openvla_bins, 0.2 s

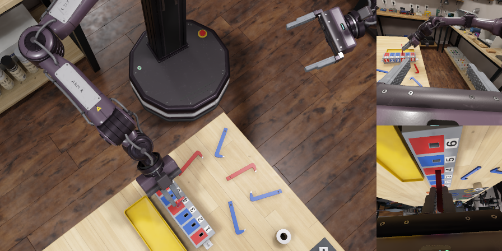R -36 207 1134, 45 75 48, 79 -59 19, 11. L 283 -199 1023, -93 36 10, -34 -92 20, 110. Camera 2108, 0 -31 -95

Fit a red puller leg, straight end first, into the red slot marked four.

128 129 132 128 128 128 0 128 128 128 128 128 128 255
